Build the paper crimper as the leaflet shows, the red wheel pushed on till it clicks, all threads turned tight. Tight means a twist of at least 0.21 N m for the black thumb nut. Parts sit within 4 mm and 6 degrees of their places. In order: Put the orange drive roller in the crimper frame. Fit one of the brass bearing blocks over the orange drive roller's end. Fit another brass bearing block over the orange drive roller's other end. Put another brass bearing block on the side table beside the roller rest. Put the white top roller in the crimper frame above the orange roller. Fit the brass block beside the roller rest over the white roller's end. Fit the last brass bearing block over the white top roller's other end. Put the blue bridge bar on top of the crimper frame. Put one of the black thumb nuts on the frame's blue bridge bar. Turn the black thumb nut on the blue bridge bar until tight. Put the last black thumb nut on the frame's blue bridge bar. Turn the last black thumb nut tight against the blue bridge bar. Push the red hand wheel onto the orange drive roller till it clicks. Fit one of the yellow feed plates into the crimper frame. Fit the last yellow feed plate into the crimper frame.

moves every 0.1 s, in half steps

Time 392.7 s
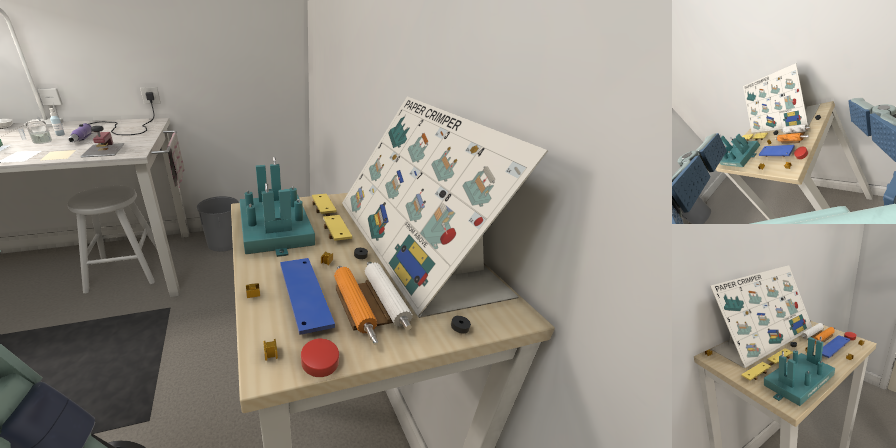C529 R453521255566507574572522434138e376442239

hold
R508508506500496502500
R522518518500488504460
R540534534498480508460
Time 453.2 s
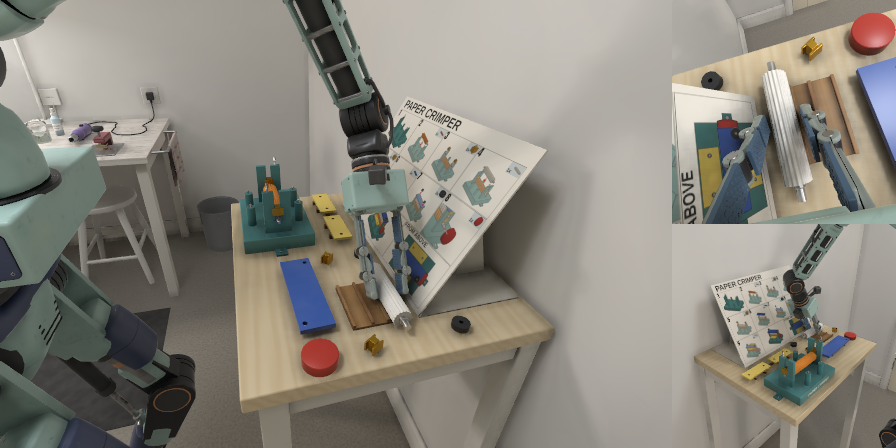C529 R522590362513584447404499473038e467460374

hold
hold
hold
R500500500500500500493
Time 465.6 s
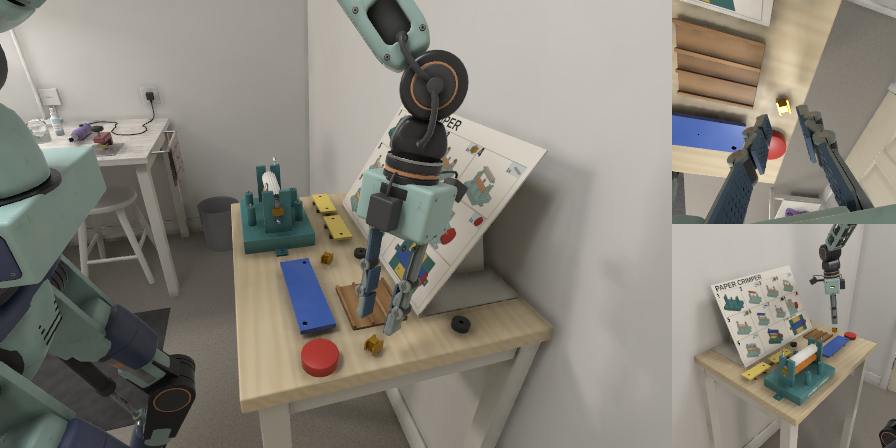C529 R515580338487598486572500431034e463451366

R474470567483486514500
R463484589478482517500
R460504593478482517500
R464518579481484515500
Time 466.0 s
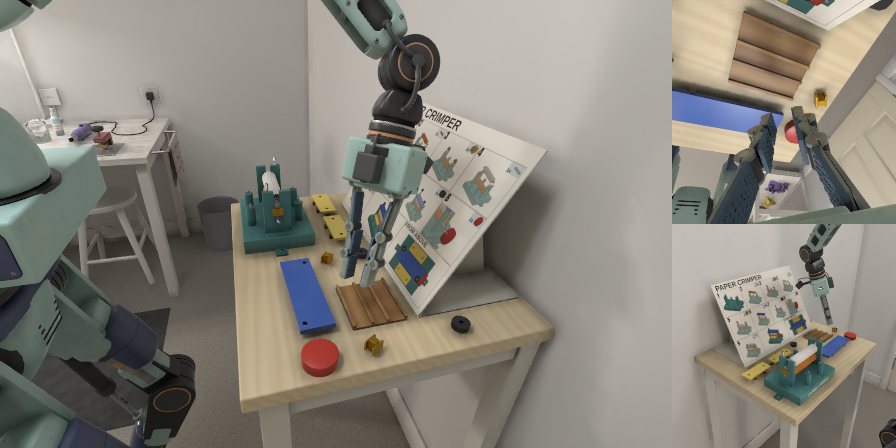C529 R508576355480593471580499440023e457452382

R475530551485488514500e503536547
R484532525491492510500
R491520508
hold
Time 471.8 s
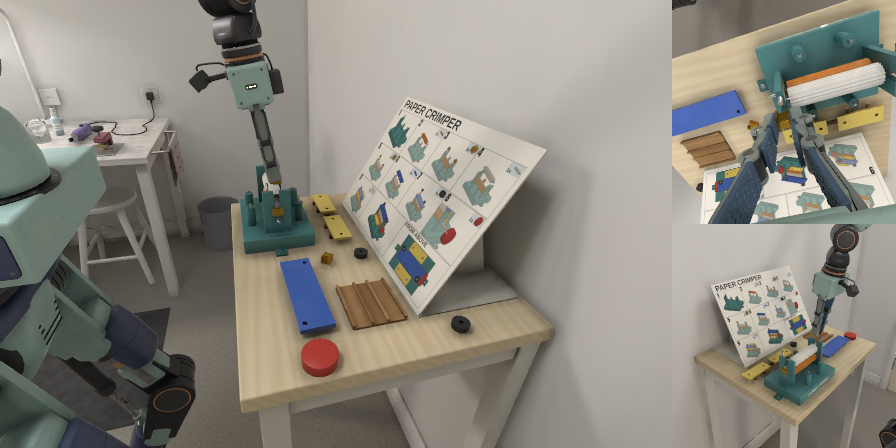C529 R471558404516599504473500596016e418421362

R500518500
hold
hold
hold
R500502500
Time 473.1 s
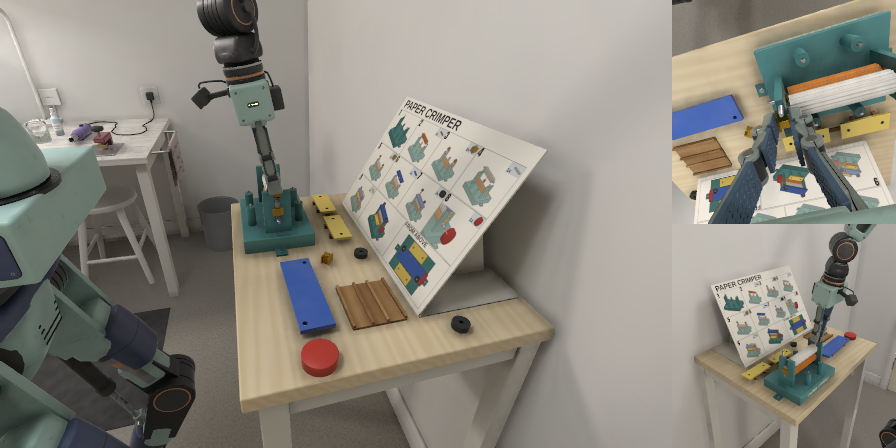C529 R471564404516599504473500596016e422423365

R500510500
R500510500
R500512500
R500510500
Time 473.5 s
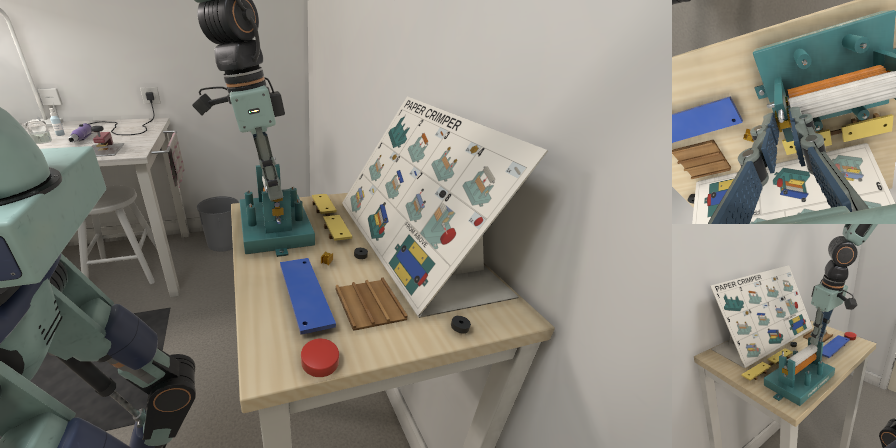C529 R471566404516599504473500596016e424424367

hold
hold
R500502500500500500510
R500502500499500502509
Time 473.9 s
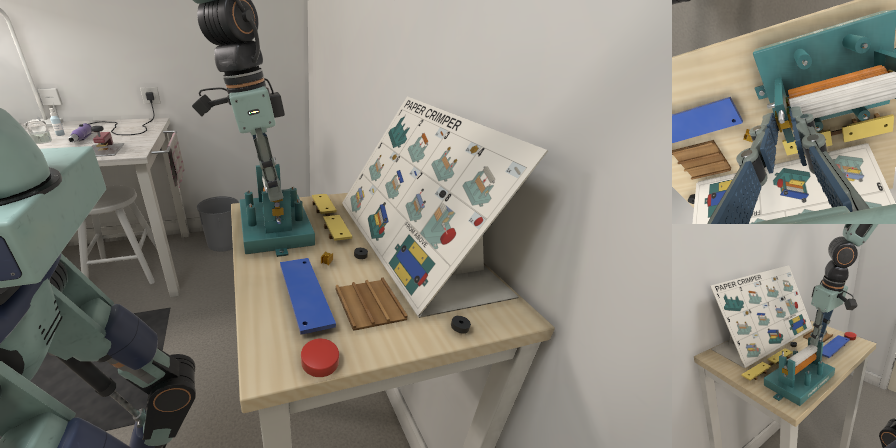C529 R471566404516599504473500596022e424424367

hold
hold
R500498500
R504482499
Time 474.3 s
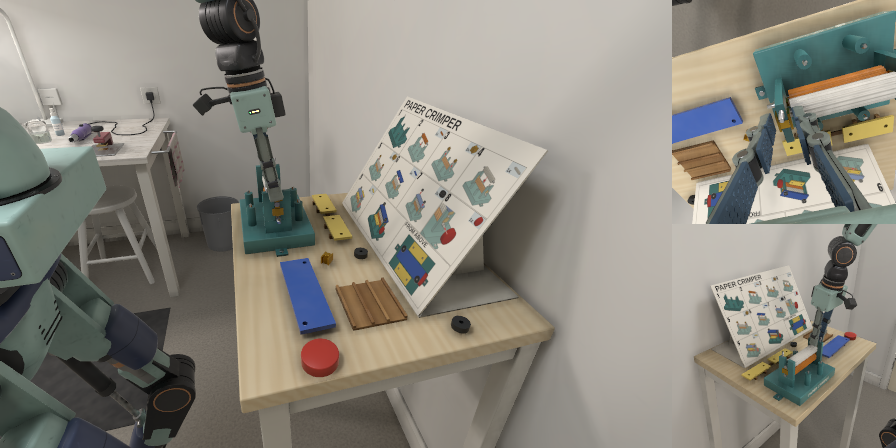C529 R471565404516599504473500596025e424424367

R512462495
R543460481493490502500
R578472469485478508508
R591502468471458521500
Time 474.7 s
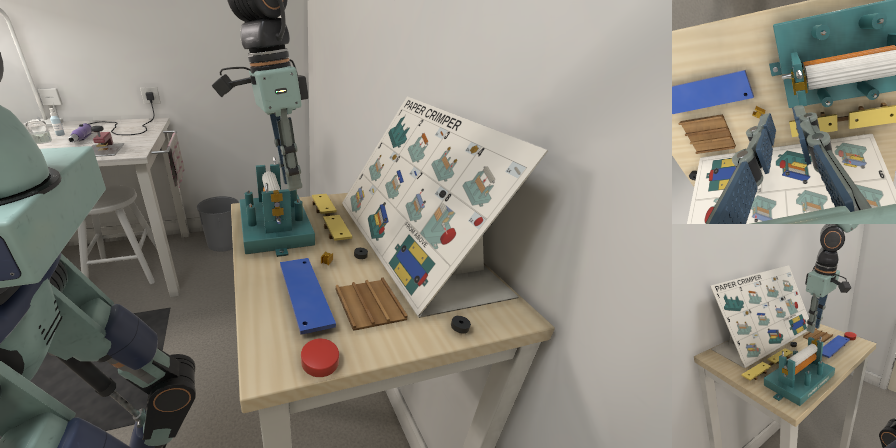C529 R483558399511599498461506592025e426424363

R581530472461438532500
R567554476460430538500
R559570478462430543500
R541578483470440539500
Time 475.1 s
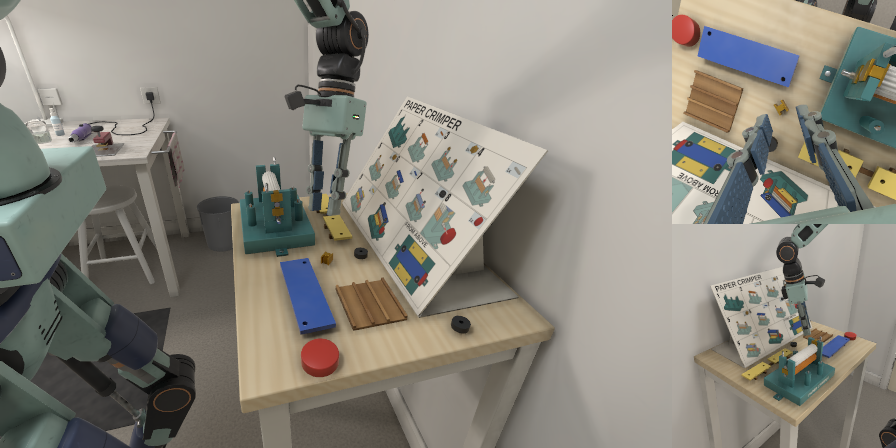C529 R497571394488595470419509558033e453443371

R522576488480454534500
R509562490487470523500
R504546493492484512500
R501524496497492503500
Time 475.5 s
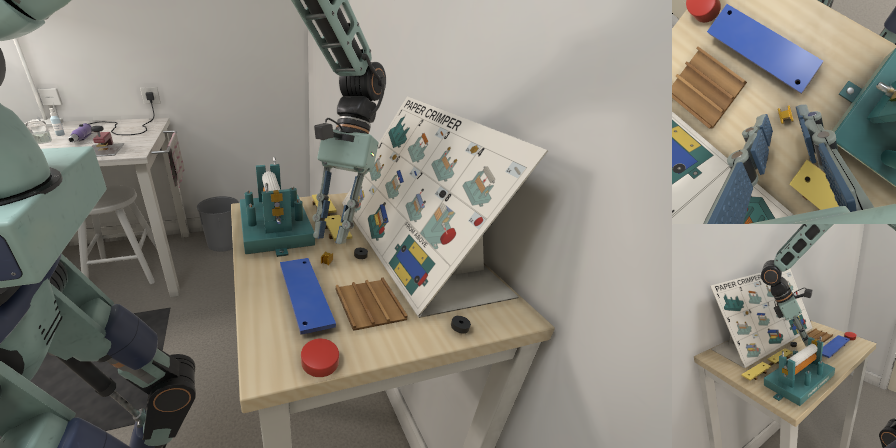C529 R499583392481589458408499540033e466460378

R500508500
hold
hold
R497518495e508508494
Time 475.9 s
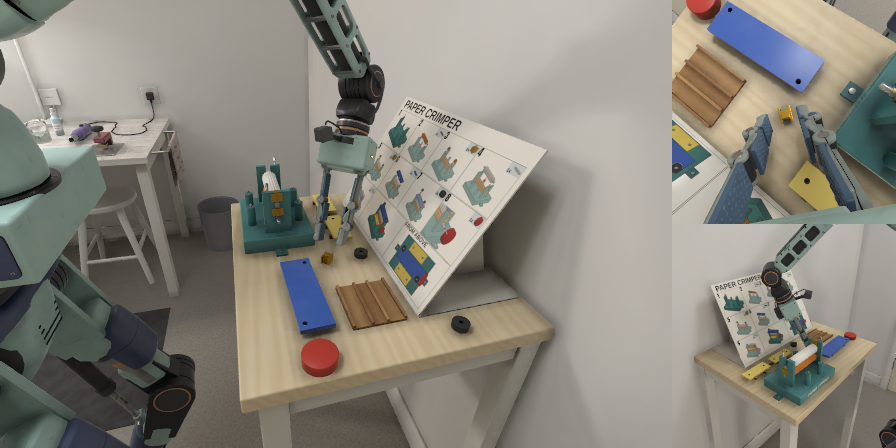C529 R499584392481589458408500540033e466461378

R495536490
R497536491
R499526498
R500512500
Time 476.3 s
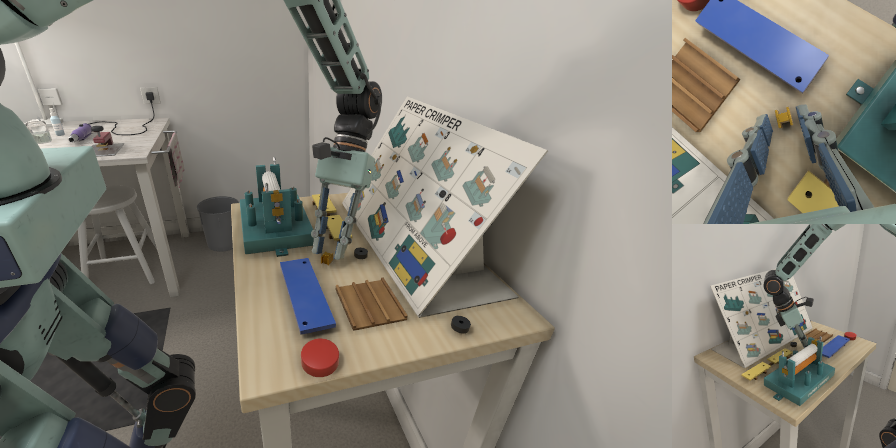C529 R498591391481589458408499540033e468464378

hold
hold
R500500500500500500479
hold
hold
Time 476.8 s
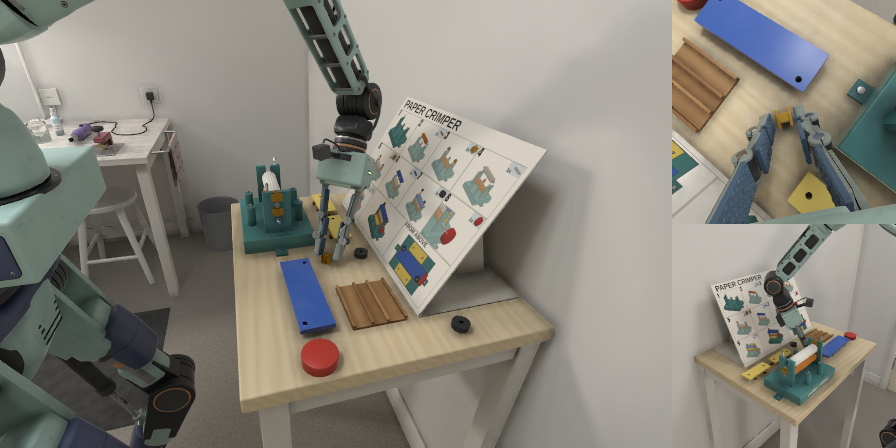C529 R498591391481589458408499540021e468465378

hold
hold
hold
R500500500500500500494
hold
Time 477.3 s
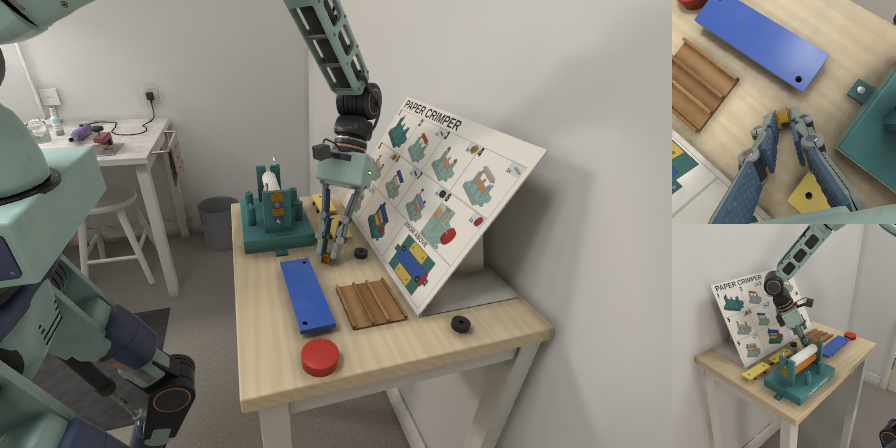C529 R498591391481589458408499540016e468465378

hold
hold
hold
R497478510504494501500
R493454525508484502500
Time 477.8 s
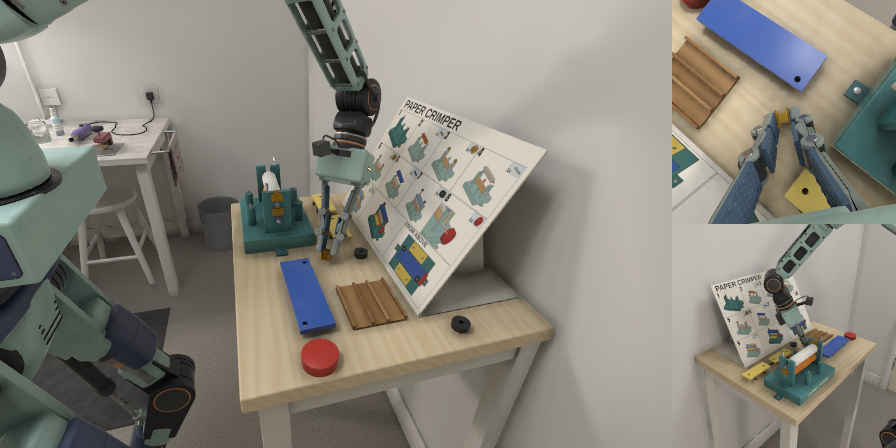C529 R498588392482590459407498536016e467463378

R480434548514464502500
R469426570522440504500
R460426578524422505500
R455432574524412505500
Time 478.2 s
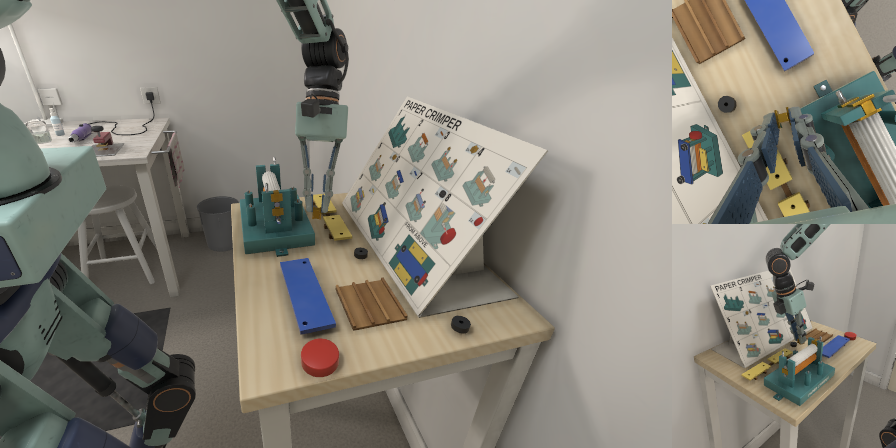C529 R491572407498595469401494487016e457448375

R453442567520408502500
R452446565518406497500
R451452561513406491500
R452458557508406488500e446458478
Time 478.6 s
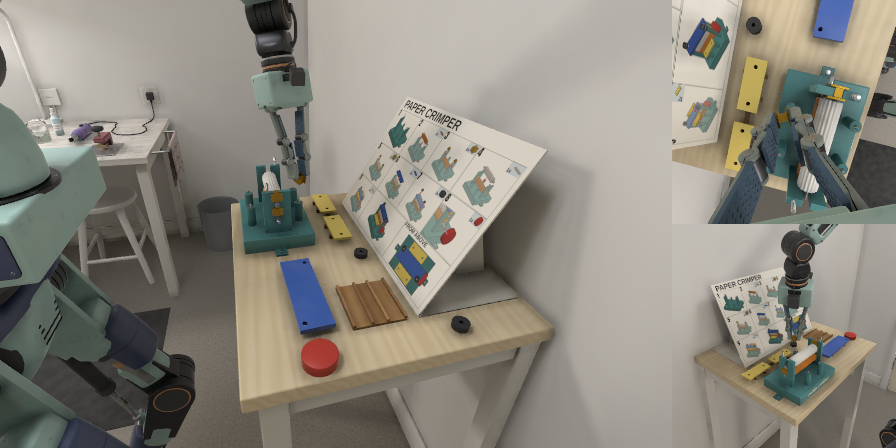C529 R480561421519597487435503424016e444435370

R451464554501406484500
R449466552497406480500
R445470553494408477500
R444478550490416476500
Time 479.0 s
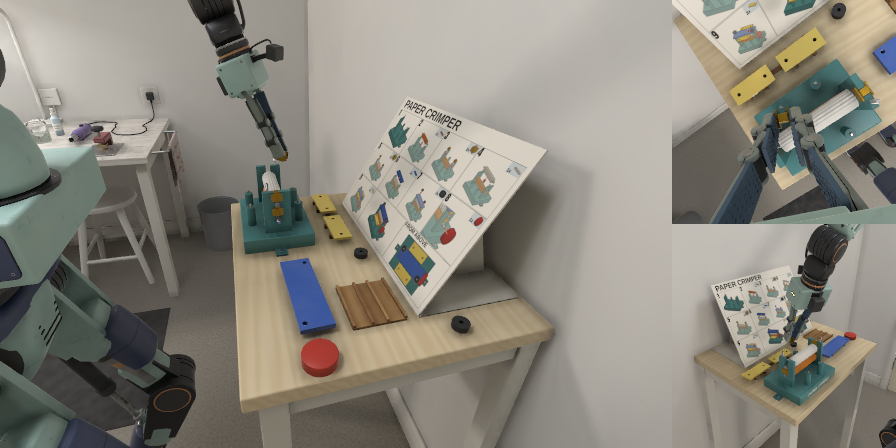C529 R468554432538592505502504400016e432428368

R444496550492436479500
R450512542496464486500
R467528526497484495500
R489532509
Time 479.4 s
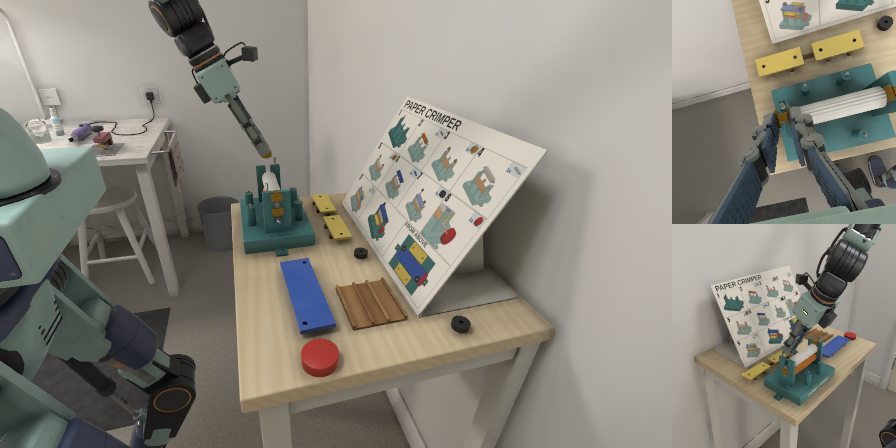C529 R459557440544589511527499404016e428428374

R500520500
R501508498502500501500
R500500500
hold
hold
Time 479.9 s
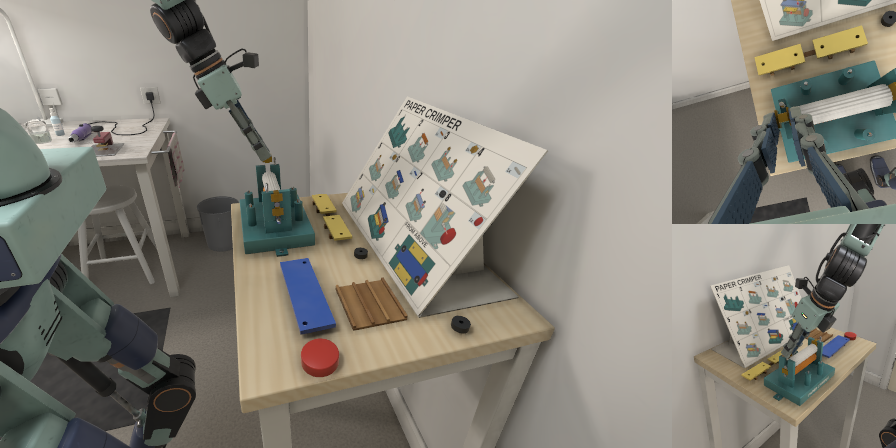C529 R460559440544589512527500404016e430429375

hold
R500502500498500499500
R501506498
R501508498
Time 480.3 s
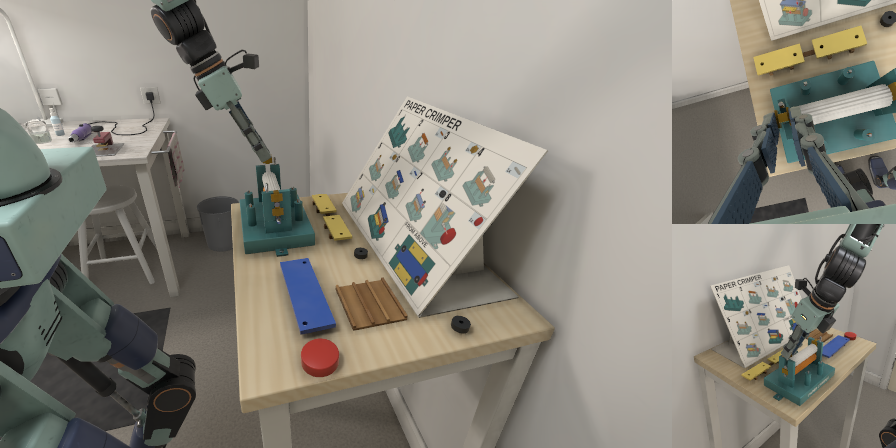C529 R460560440544589511527499404016e430429376

R500510500
R500510500
R500512500
R500512500
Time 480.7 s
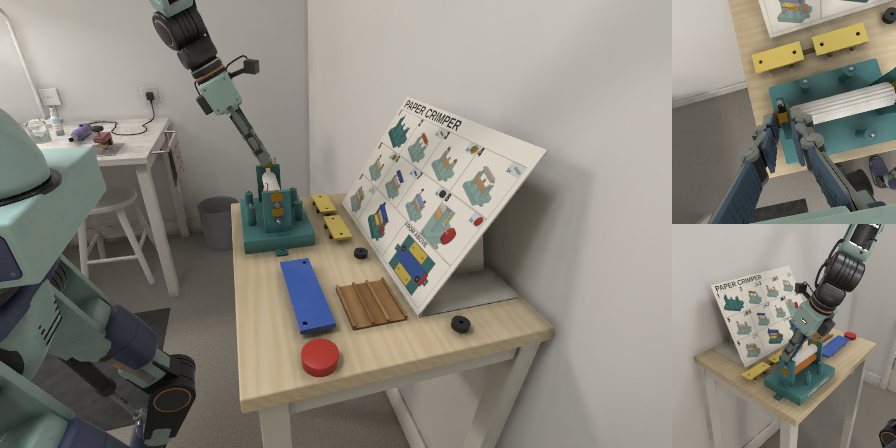C529 R460562440544589511527499404016e431430377

R500510500
R500510500
R498512499
R500512500
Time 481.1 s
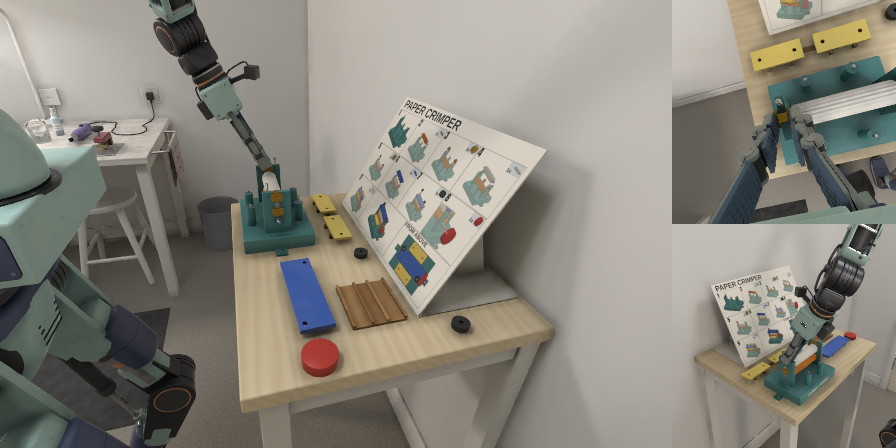C529 R460565440544589511527499404016e433432379

R500510500
R500508500
hold
hold
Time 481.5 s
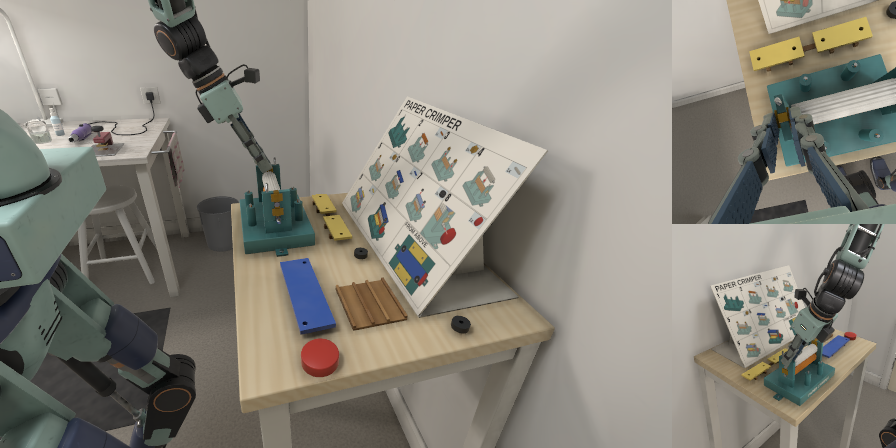C529 R460566440544589511527499404016e433433380

hold
hold
hold
hold
hold
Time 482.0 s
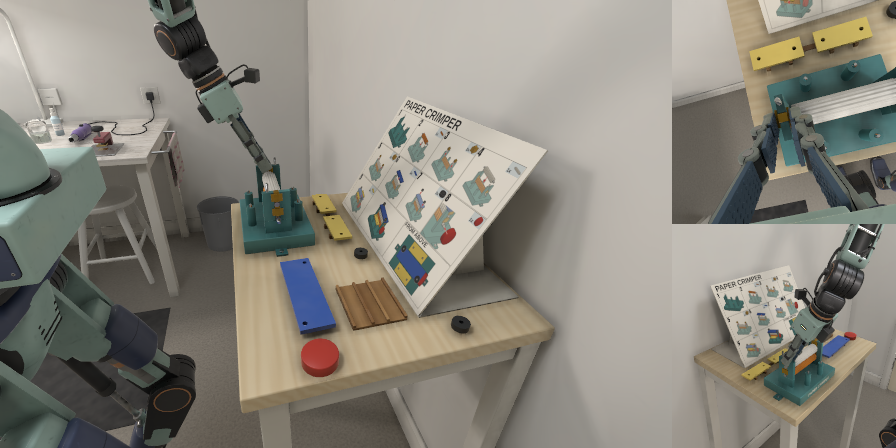C529 R460566440544589511527499404016e433433380

R500502500500500500510
R500502500500500500509
hold
hold
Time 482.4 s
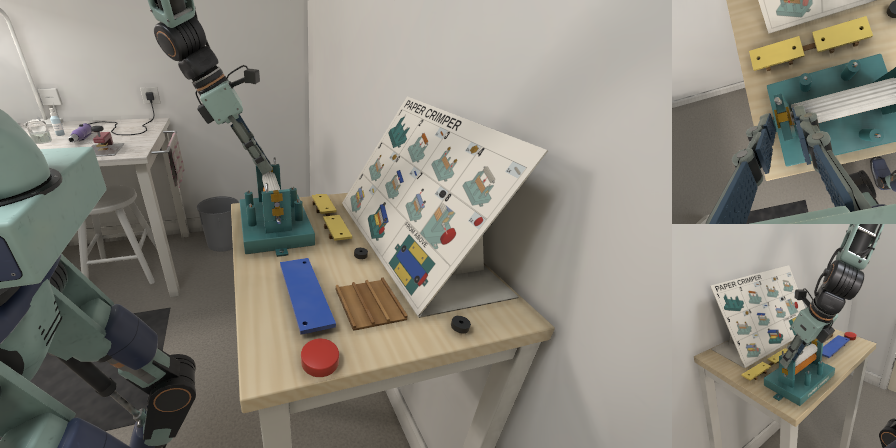C529 R460566440544589511527499404025e433433380

R501494498
R505476497
R512458489
R529454458
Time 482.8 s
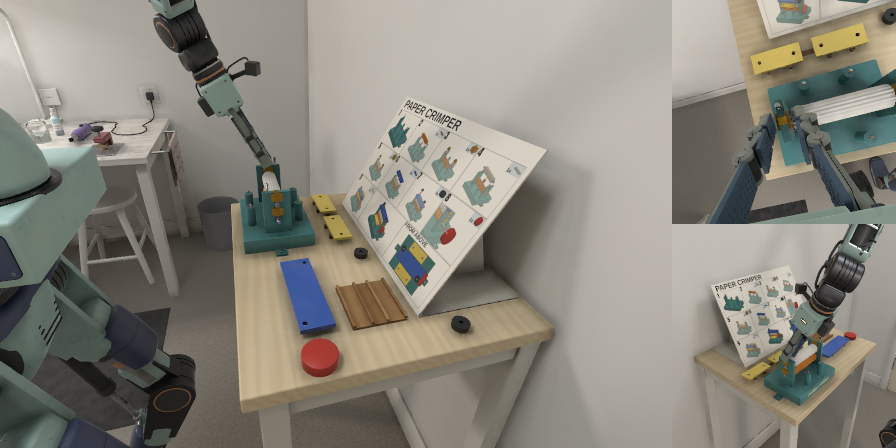C529 R461561438544589511527499404025e431430376

R544458428499504502500
R550472406500522506500
R547490397501542511540
R544506392499556510500
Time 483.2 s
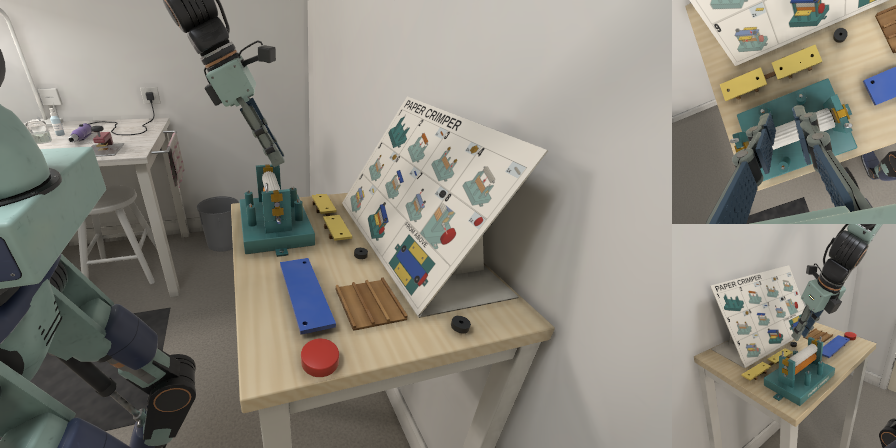C529 R471555419541591505511501401027e424423363

R541514389497566510500e519502478
R537524388496572507500
R535532387494574505500
R532538391494574500500
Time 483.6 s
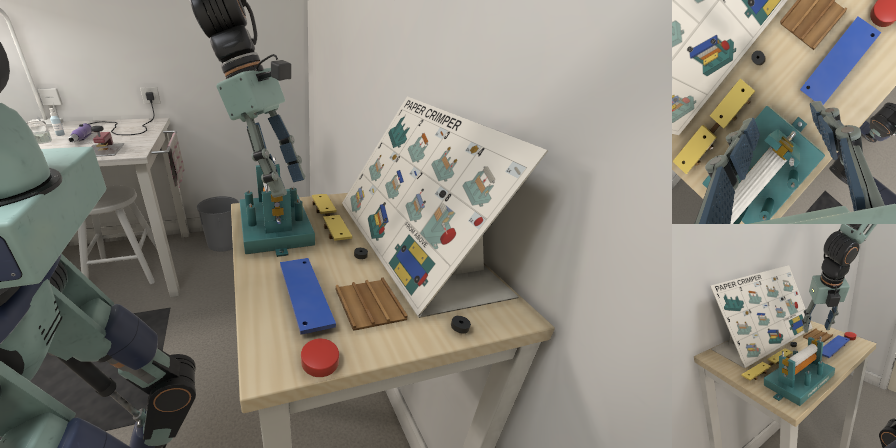C529 R479560395533593484459498409065e430425360

R531546394490578497500
R529556402488576492500
R527566410487572488500
R518566430487560488500
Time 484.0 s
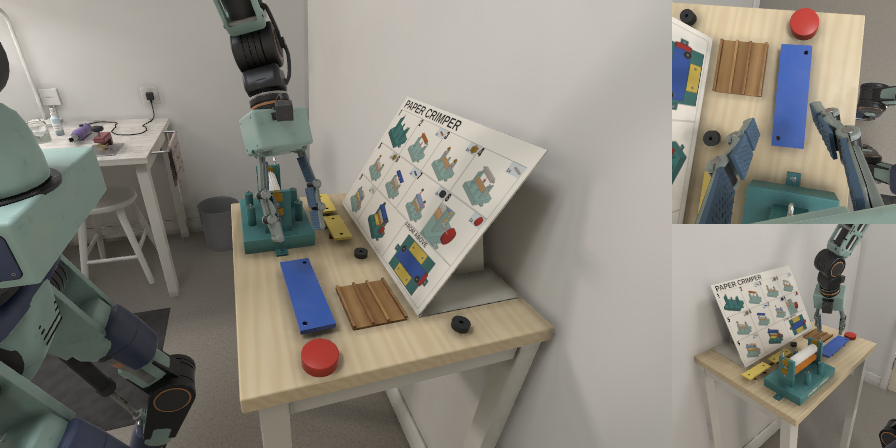C529 R485572373521590461416496446065e444434364

R513564450489546488500
R508554473492530491500
R503538488495518494500
R501518496
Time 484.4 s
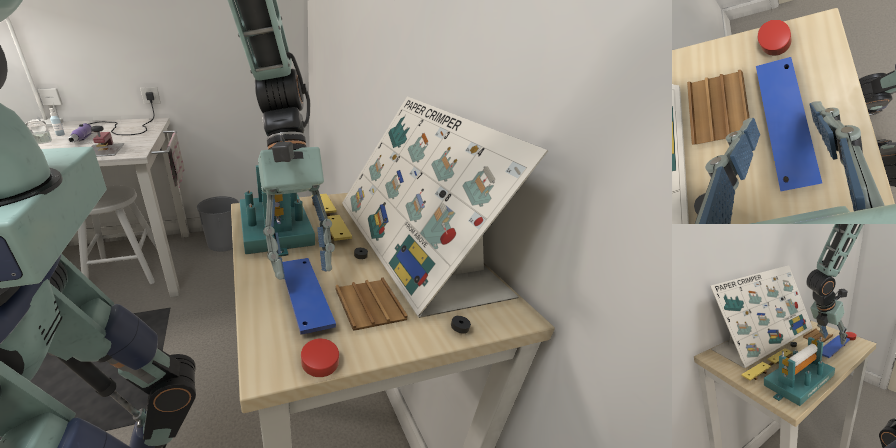C529 R487583366514586451405498470065e455444370

R500506500
hold
hold
R502518494
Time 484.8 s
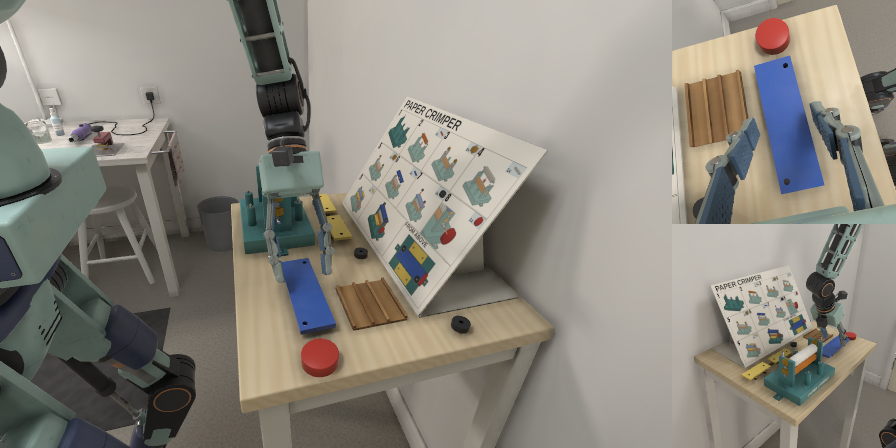C529 R487584366514586451405499470065e455445371

R503536488
R503536490
R501526496e516518503
hold
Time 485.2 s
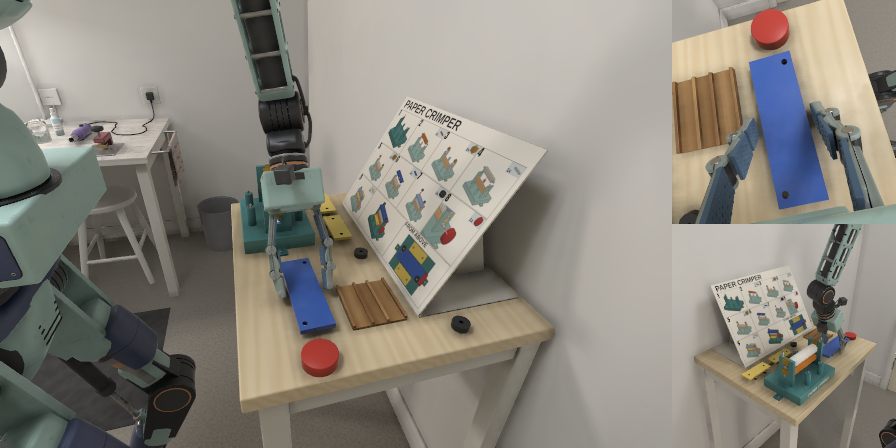C529 R488591364514586451405499470065e459449373

R500504500
hold
R500500500500500500481
hold
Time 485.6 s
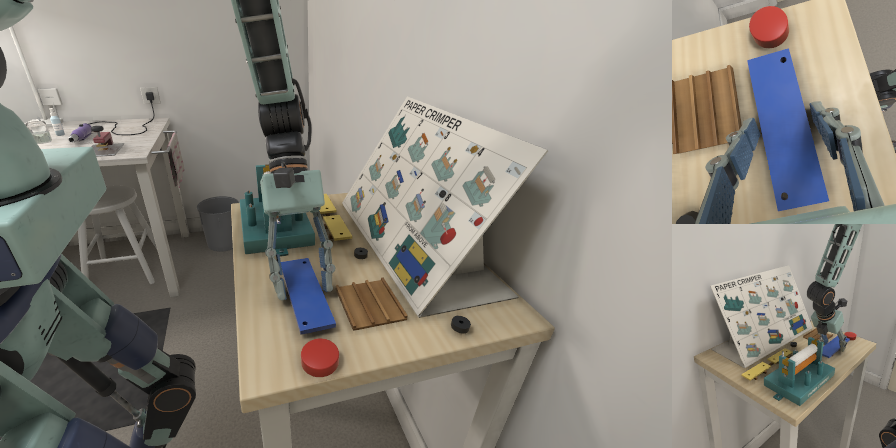C529 R488592364514586451405499470063e460450372

hold
hold
hold
hold
hold
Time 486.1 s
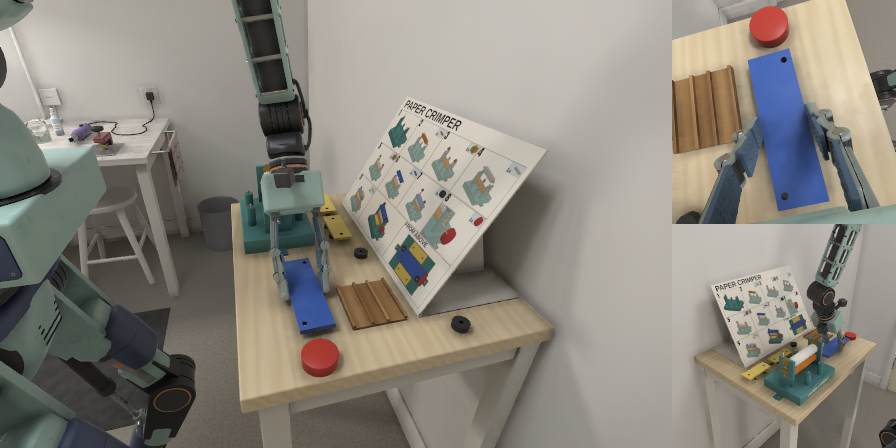C529 R488592364514586451405499470053e460450372

R500500500500500500490
hold
hold
hold
hold
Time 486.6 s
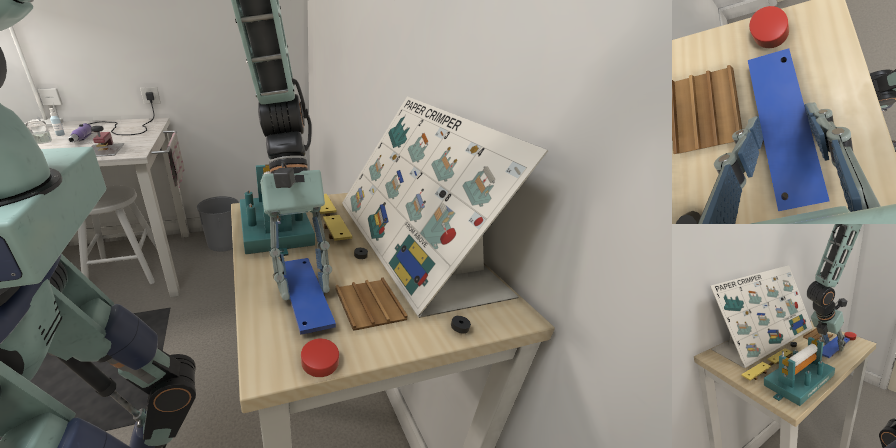C529 R488592364514586451405499470053e460450372

R500472500
R499442504
R493412517
R486394533503506497500
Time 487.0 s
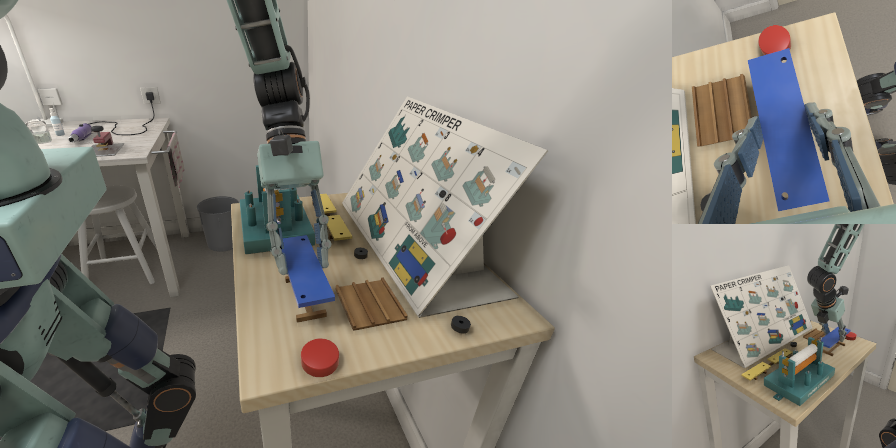C529 R487577367515586451404500471053e453442369

R481398549517534486500
R476412560532564476500
R476434560539582474500
R479450558540586476500
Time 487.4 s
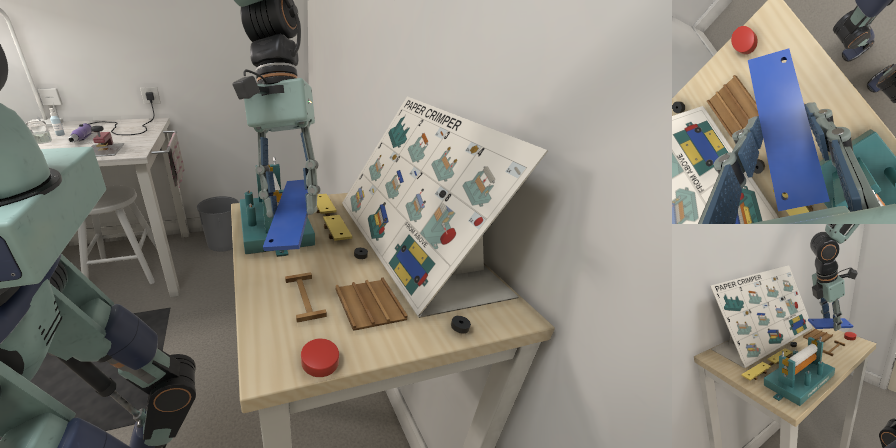C529 R482560379510594467404518521053e436429362

R481460557539590482500
R482466555537594486500
R482472555538596492500
R482476553536594498500
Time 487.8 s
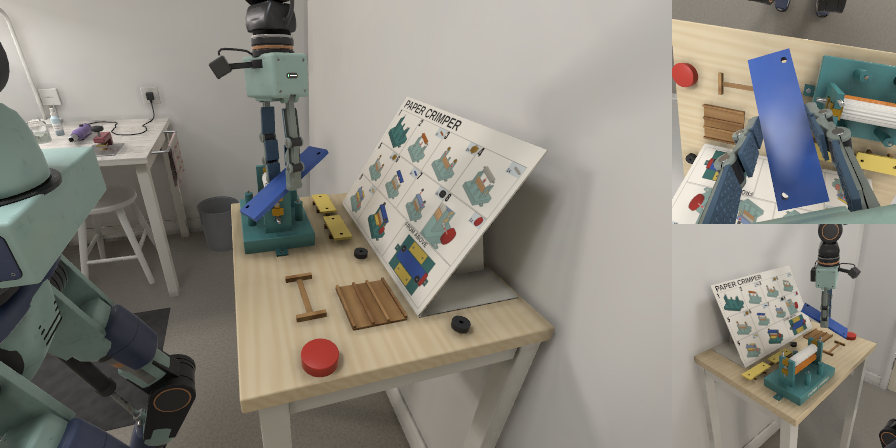C529 R477553391503599490444510582053e426423359

R483480551532594503500
R482484553531594507500
R483488551530594513500
R485490550528592519500
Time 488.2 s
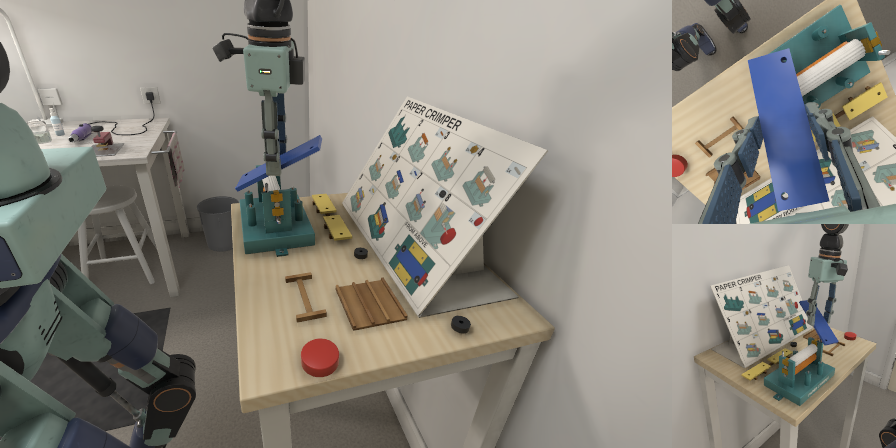C529 R473550402497599513513488598053e422422357

R483496551528592527500
R483500551526590531500
R483506551523590536500
R485512550522588540500e531510493
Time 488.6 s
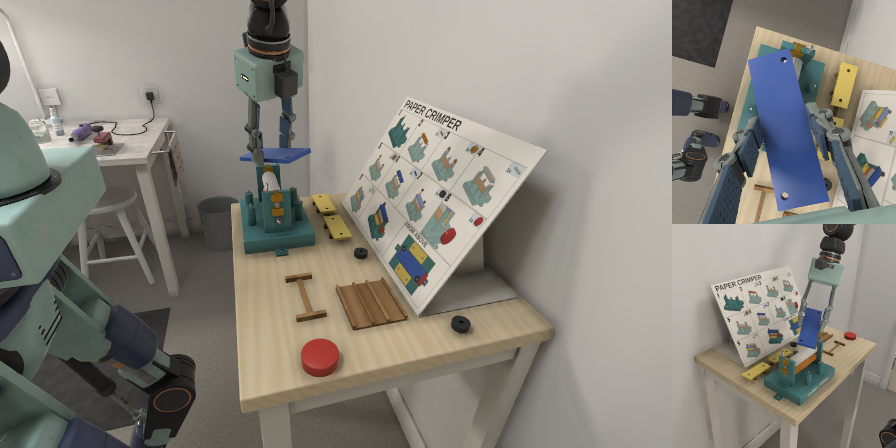C529 R469550414490593536576484563053e424422356

R486520546520576539500
R487526538516562536500
R490532526509540526500
R497532512503518511500
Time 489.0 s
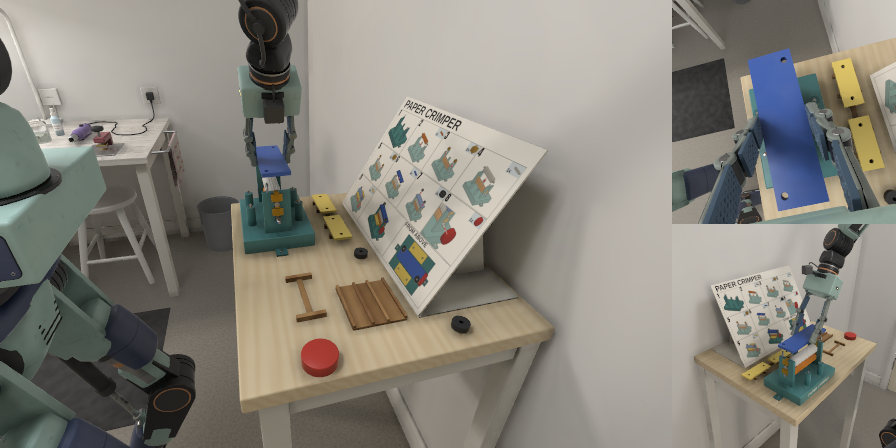C529 R467556421486586549596499528053e433426355

R499520502
hold
R498498499500500500500
hold
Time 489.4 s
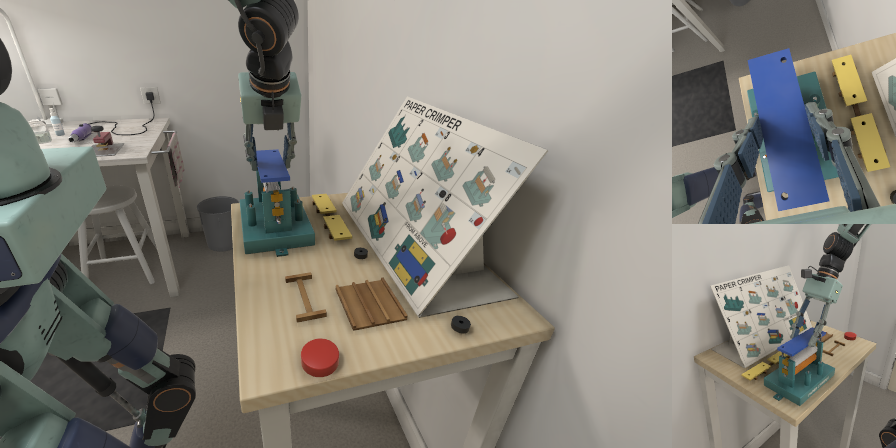C529 R467558421487586549596500526053e435427355

hold
hold
R500502500
R500504500
R500506500
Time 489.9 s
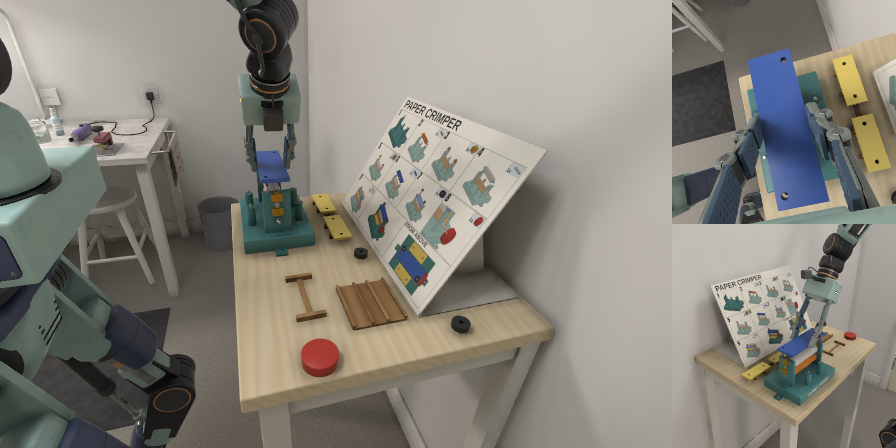C529 R467559421487586549596500527053e436427355

R500508500
R500510500
R500512500
R500510500
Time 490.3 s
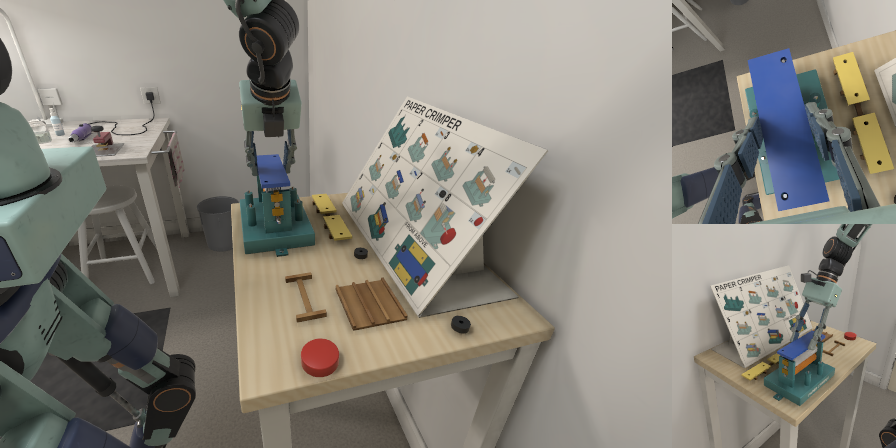C529 R467561421487586549596500527053e438428355

R500510500
R500510500
R501510498
R501510498
